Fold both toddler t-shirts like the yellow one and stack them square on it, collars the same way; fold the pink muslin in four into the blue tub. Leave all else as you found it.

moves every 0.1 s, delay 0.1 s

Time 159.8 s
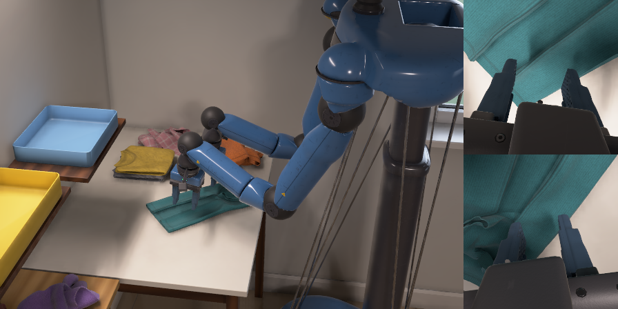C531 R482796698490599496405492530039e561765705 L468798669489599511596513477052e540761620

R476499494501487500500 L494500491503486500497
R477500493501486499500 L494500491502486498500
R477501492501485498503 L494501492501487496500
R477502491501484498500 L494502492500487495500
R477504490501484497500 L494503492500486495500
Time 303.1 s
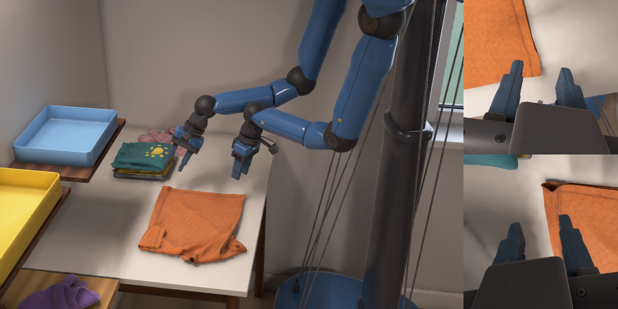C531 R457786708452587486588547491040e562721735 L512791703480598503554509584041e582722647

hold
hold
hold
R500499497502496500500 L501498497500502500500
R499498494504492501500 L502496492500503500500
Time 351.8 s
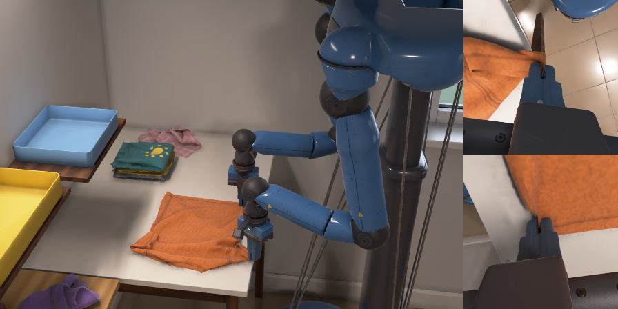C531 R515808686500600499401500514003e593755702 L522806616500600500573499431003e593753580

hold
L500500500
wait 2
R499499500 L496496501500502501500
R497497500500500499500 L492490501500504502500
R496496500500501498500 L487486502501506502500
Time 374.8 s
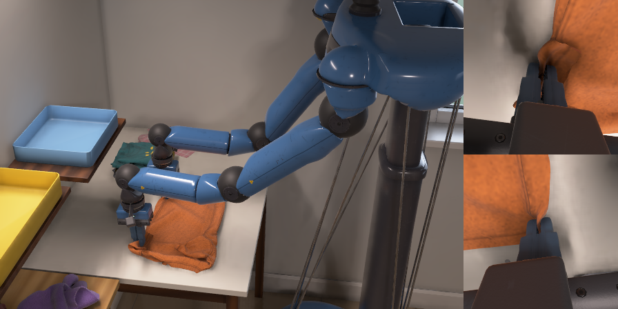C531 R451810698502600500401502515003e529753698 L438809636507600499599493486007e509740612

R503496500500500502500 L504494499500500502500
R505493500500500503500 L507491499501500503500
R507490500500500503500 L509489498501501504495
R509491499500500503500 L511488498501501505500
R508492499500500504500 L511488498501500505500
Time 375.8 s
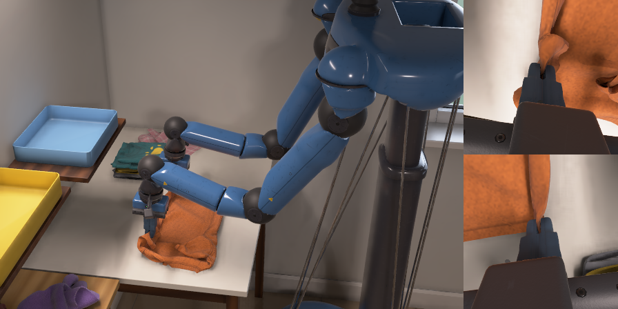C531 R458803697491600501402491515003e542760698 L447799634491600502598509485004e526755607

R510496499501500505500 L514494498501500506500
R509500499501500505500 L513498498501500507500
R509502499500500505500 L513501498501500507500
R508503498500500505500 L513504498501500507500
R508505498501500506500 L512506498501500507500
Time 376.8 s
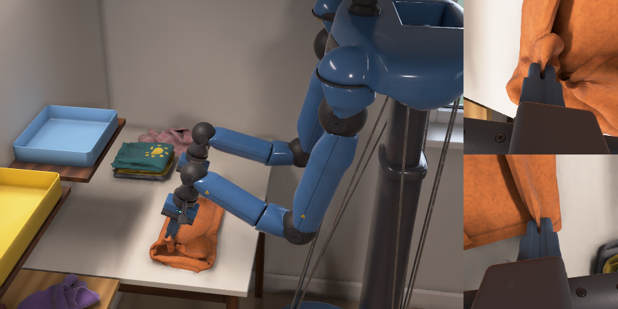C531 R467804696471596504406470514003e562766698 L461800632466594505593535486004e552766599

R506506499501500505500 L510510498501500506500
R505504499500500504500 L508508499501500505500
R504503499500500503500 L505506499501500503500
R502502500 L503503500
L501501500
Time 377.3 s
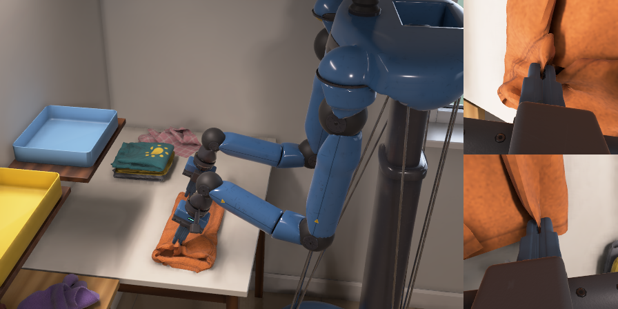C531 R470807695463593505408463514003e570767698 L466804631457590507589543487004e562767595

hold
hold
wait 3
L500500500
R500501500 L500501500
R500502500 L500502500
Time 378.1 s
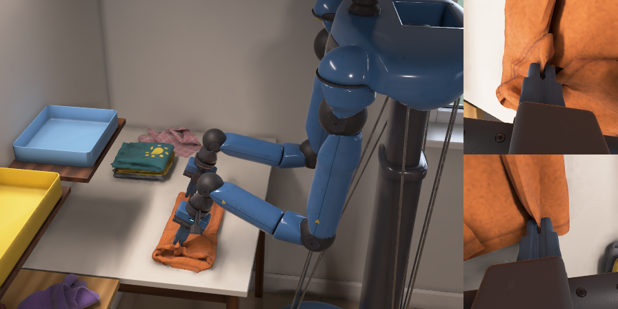C531 R470807695463593505408463514003e571767698 L466805631457590507589543487004e563767595

R500502500 L500502500
R500502500 L500502500
L501503500
R500502500 L501503500
R500502500 L500502500
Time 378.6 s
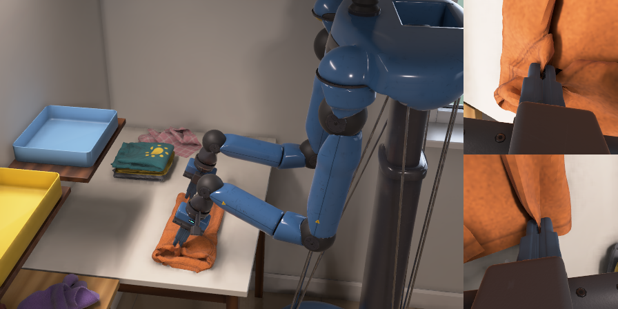C531 R470808695463593505408463514003e571767698 L466806631457590507589543487004e563767595

R500502500 L500502500
L500502500
L500502500
R500502500 L499502500
R500502500500499500500 L500502500
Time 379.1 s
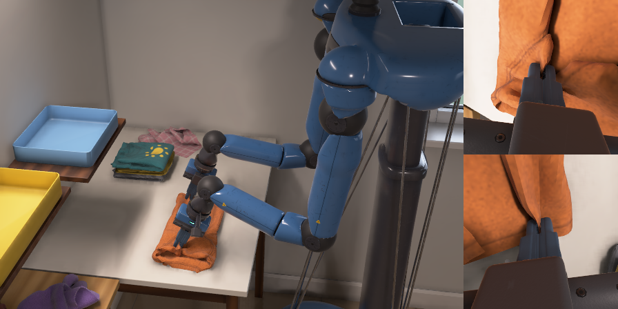C531 R470809695463593505408462514003e571767698 L466807631457590507589543487004e563767595

R499502498500497500500 L501502498500497500500
R497502497500494499500 L503502496500494500500
R493502494500492499500 L506502494499492499500
R490502491500491499500 L509502491499491498500
R488502489500491499500 L511503489500491498500
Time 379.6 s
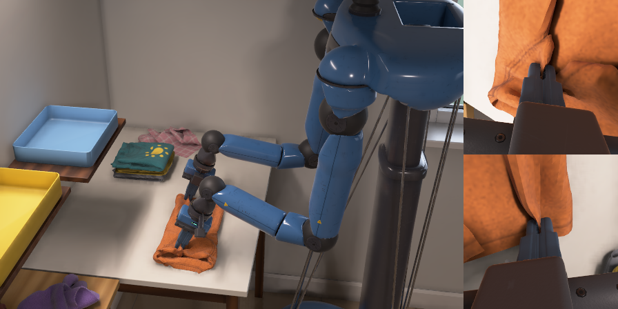C531 R469809694463593502407463506003e569767698 L468808630457590503590543494004e564767595

R487502488500491499500 L512503489500491498500
R487502488500490499500 L513502491500490498500
R488502489500490499500 L513503493500490498500
R489502490500491499500 L511503494500491498500
R489502491500491499500 L511502496500491498500
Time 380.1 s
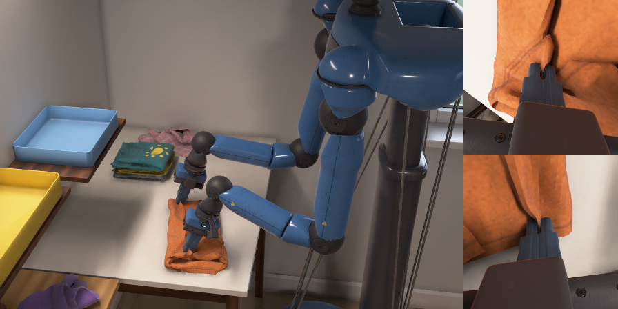C531 R462809687465594496407465488003e560766697 L474808625460591495591541511004e569768592

R490502491500491499500 L511503497500491498500
R490502491500491499500 L510503497500491497500
R491502490500491499500 L510502497500491497500
R491502491500491499500 L510503497500491498500
R491502491500491499500 L510503497501490498500
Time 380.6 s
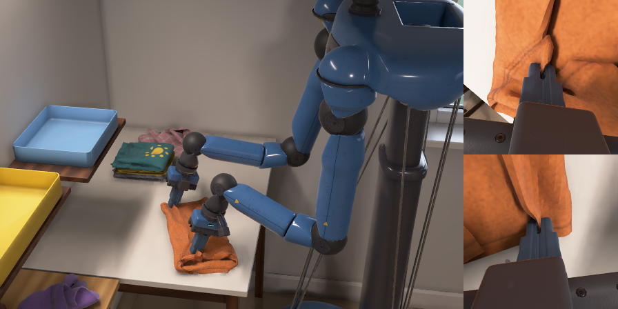C531 R457809683467594491410466474003e555764696 L479808623464593490589538525004e570768592

R490501491500490499500 L510502497501490497500
R490501491500490499500 L510503499501491497500
R491502491500491500500 L509503500501491498500
R492501491500491500500 L509503501501491498500
R491502491500491499500 L509502502501491498500
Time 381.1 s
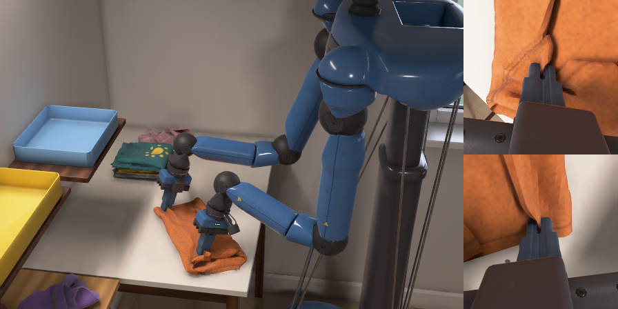C531 R452809678471595486416467457003e547762695 L485808623469594485584535542004e570768592

R491502491500491499500 L509502503500491498500
R492501492500491499500 L508503504501491498500
R493501494500493499500 L507503504501492498500
R494502495500495500500 L506502503501494498500
R497501497500497500500
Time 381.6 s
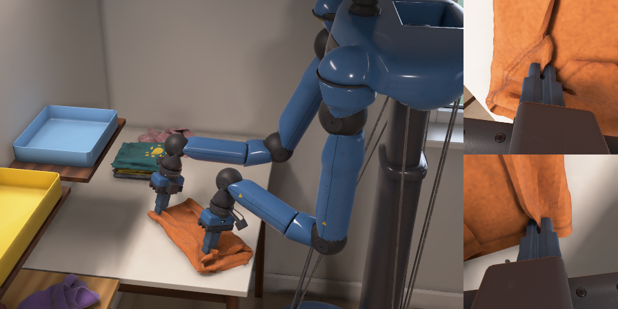C531 R448809674475595482422469445003e542760694 L488808625473595481578532554004e570768592

hold
hold
R500500500 L500500500
R500498500 L500497500
R500496500 L500496500
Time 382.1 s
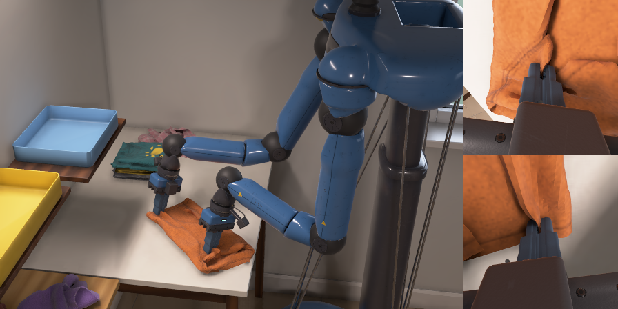C531 R447809673475595481424469443003e541759694 L489808625475595481577531556004e569768592

R500496500501500500510 L500495500500499499510
R500497500501499499507 L500495500500499499506
R500498500501499499518 L500497501501500499518
R500499500501500499500 L501498501502500498500
R501499501501500498514 L501499501502500498510
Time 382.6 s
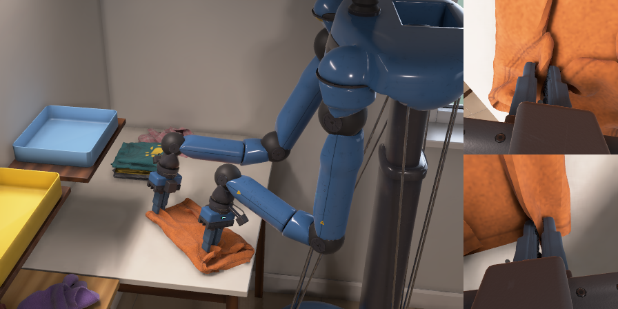C531 R447807673476596482424471442010e540759694 L489806625477596482577529557012e568768593

R503499502502500497500 L502499502502500498500
R505500503503500496500 L504499502503500498500
R508500505504500495500 L505499503504500499500
R510500507504500495500 L507500505504500499500
R511500508504500495500 L508500505504500498500
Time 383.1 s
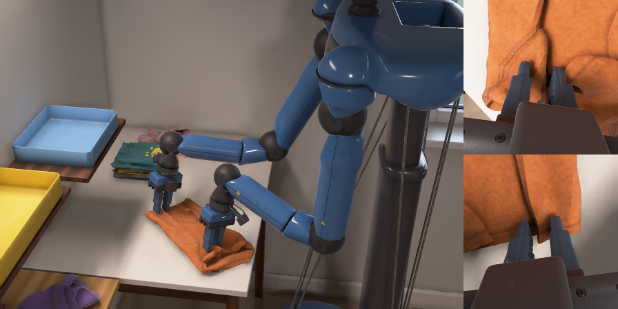C531 R450807676484598488422480441022e539758693 L492805627480597488578523559024e569768592

R512500508503500495503 L507499505504500498500
R511500508503501495500 L505499504504500499500
R510500508503504496507 L503499503504501500500
R508497507501510497500 L501496501503501502500
R507494507499515498504 L499492500502502504500
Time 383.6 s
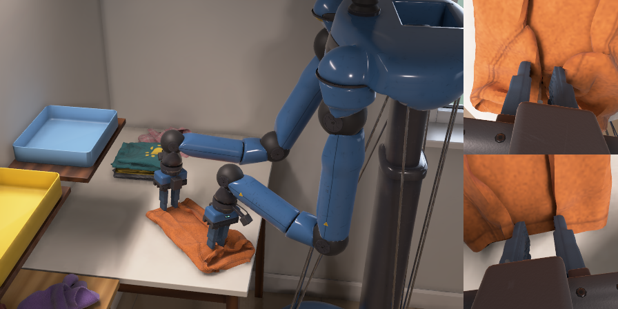C531 R456807680491599494418489444029e539758694 L494805629481598495578518559024e571768591

R507491507499517499500 L498489499502503505500
R506487507499518499504 L497486499502503505500
R506484507498518498500 L496483498501502504500
R505483506498517498503 L494482497501502504500
R504486505499515499500 L494484498502502504500
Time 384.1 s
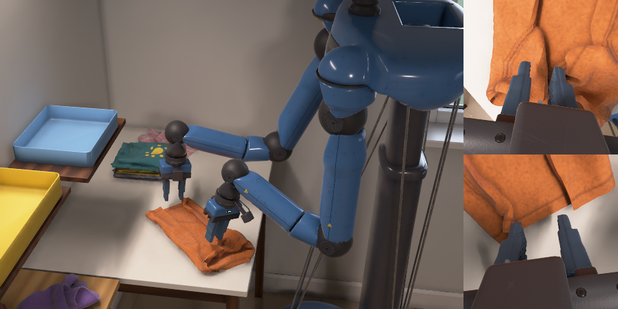C531 R459799684492599494403491478040e542760695 L492796628472596500579523556024e573768590

R503489503499511499500 L496488498501502503500
R502494502 L498493499
R500498501500501500500
hold
hold
R501499501500504500500 L503500499501500500505
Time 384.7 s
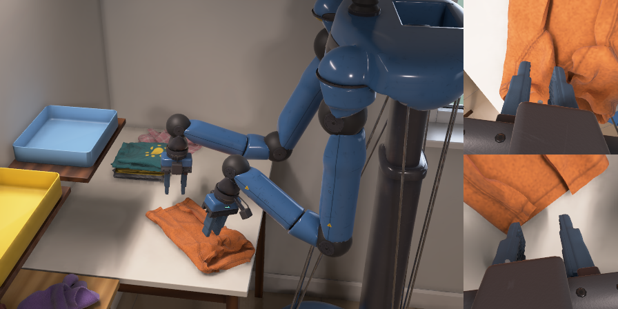C531 R460796685492599494401491488040e542760696 L491793627469595501580525555024e573768590

R502499502499509499500 L507500498503499500513
R504500502498513498500 L511501498504499499500
R505501503498516498503 L512501498504499498518
R505501504498517498500 L512502498504498498500
R504502503498518498500 L511503498504498499508
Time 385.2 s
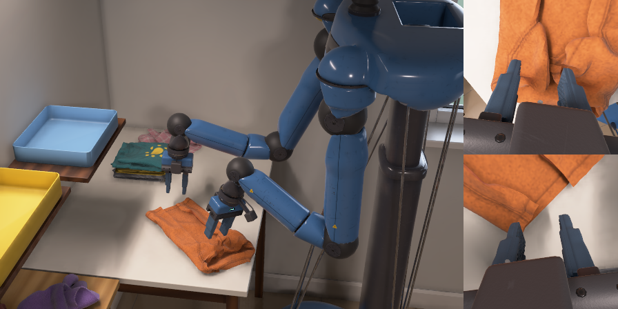C531 R462796686493599493401493507040e542760696 L495793627471595506579521557046e577767588

R504502503498518498500 L509503499504499499500
R504502503498517498500 L508503500505499498508
R503502502498517498500 L505504500505498498500
R503502502499517498500 L503505500504498498500
R503502502499516498500 L502506500503500498500
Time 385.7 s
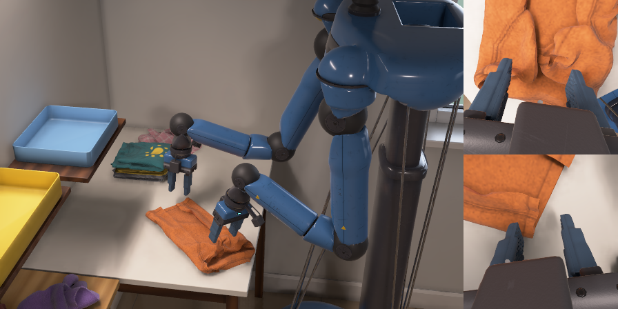C531 R464798688494599491409498541043e544761697 L499795626473595513578513561062e583767586

R503503502498516498500 L501507500502501497500
R504505502498516498500 L501509500501501496500
R504506501498515498500 L501511501501501496500
R503506501498515498500 L501513501501501496500
R502505501498515497500 L500513501501501497500
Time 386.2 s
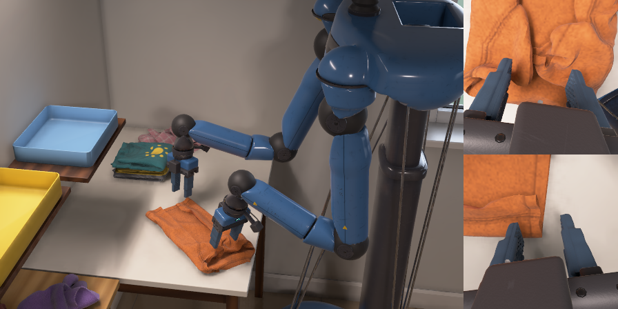C531 R466800689495599490426503567043e546761698 L500800626479596517579506561062e583767586

R502505501499512498500 L500511501501501497500
R501504501499509499500 L501508501
R501502500 L500504500
hold
R500500500500500500500 L500500500
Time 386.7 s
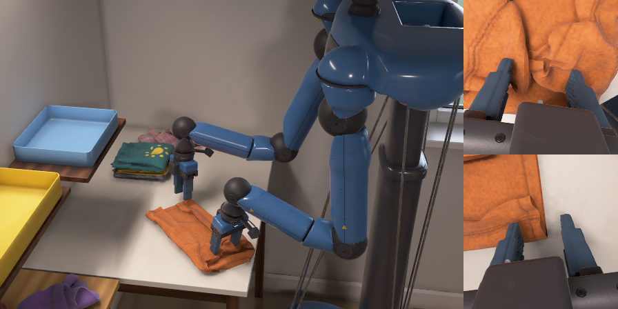C531 R466802689496599488441507580043e547762698 L500805627484597519580502560062e582767587

R500500500
hold
L500501500
L500502500
L501503500
L501503500
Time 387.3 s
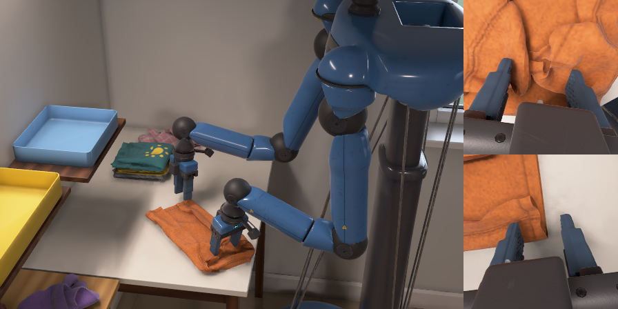C531 R466803689496599488441507580043e547762698 L500806627484597519580502560062e582767587

L500502500
L500502500
L500503500
L500503500
L500502500
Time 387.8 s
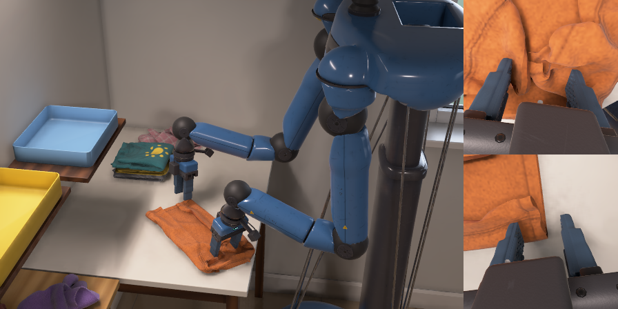C531 R466803689496599488441507580043e547762698 L500807627484597519580502560062e583767587

L500502500
L500502500
hold
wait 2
L499495500499500501497
L498489501498501502500
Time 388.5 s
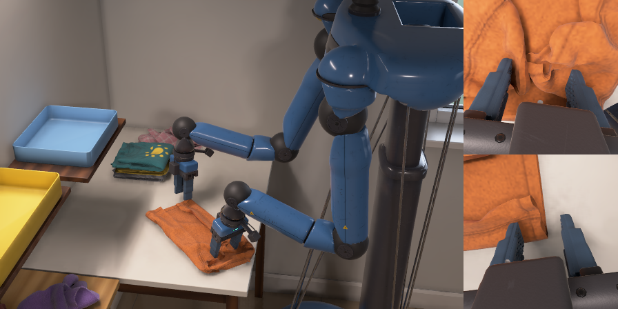C531 R466803689496599488441507580043e547762698 L500808627483597518580502560062e583767587

L496484503498502504496
L495481503497502506496
L495480503496502506500
L494481503497501506500
L495484503498501505500
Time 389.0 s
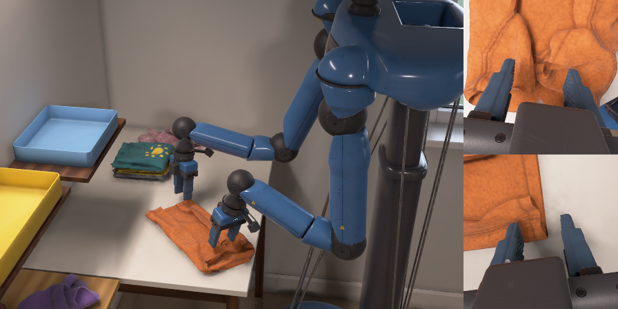C531 R466803689496599488441507580043e547762698 L498799628476596514581512557056e581767587

L497489502498501504500
L499494501
hold
hold
hold
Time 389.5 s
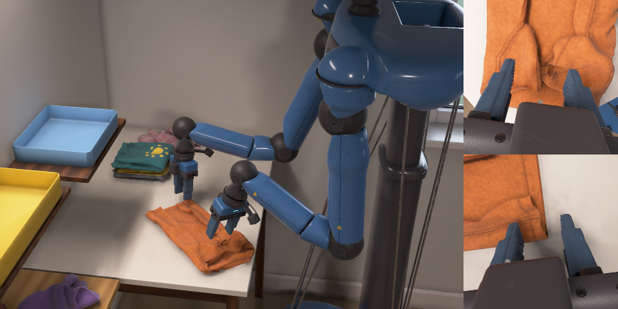C531 R466803689496599488441507580043e547762698 L497794629470595511581519556056e580767587

L493498504498504500500
R501500500 L485497509496509500497
L479496513495513499500
L475495516494515499500
R501501500 L474496517493516499500
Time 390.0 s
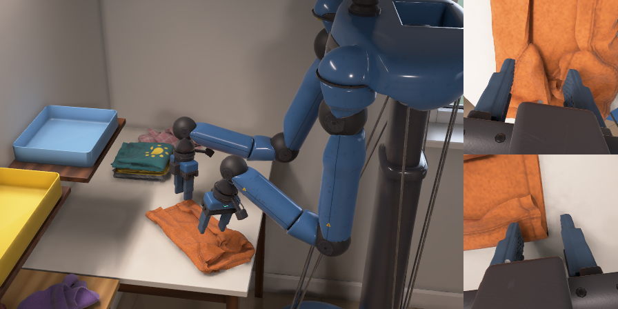C531 R467803689496599488441507580043e547762698 L489793633473596510589521542056e572768591

L475497517493517500500
R501501500 L476497517493517500500
L476497517493516500497
R501501499 L476498516493516499500
L477499516493517499500
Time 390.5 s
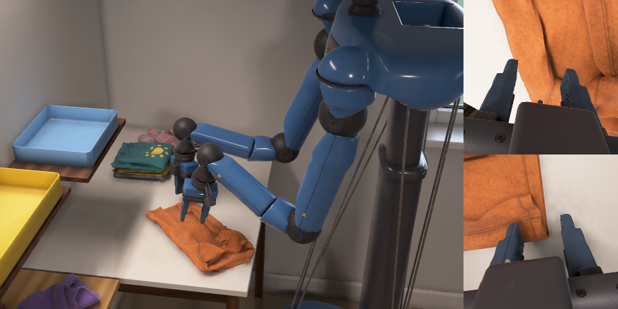C531 R467803689496599488441507580043e547762698 L474791644477597504597523505050e551765603

L479499517494517500500
R501501500 L480500518494516500500
L480501518494516498500
L480501519495517496497
R500501500 L480503521496517496500
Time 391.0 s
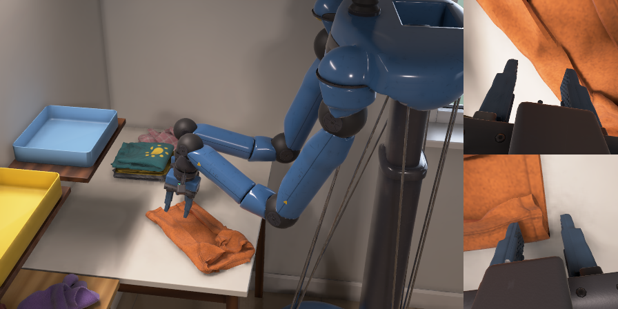C531 R467804689496599488441507580043e548762698 L462792654481598499594518470050e537759613

L480505522497516496500
L481507522497516495500
R501500499 L482508522496517495500
R501501499 L483509521496517496500
L484510519497516496500
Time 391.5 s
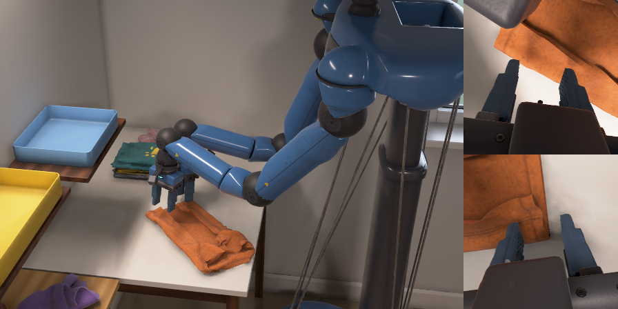C531 R467804688496599488441507580043e548762698 L451796666490599496580506441047e523747624

R500501500 L486511516497516495500
R500501500 L489510513496516495497
R500502499 L493510509497515496500
R501502499 L495510506498512497500
R501503499500500499500 L497510504499506497500
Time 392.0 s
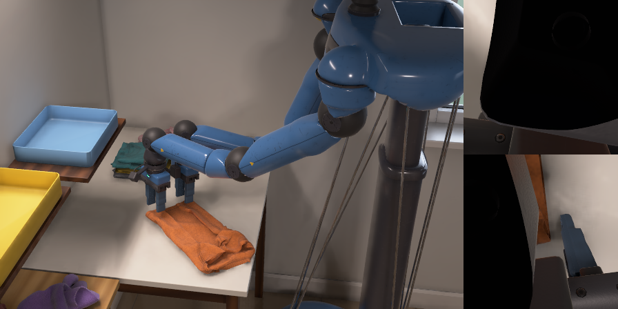C531 R467805688496599488441507580043e548762698 L446802672497600492562495422044e514736631

R500504500501500499500 L498510502500502497500
R499504500 L499509501
R499503500 L500507500501499499500
R500502500
L500500500500500500500
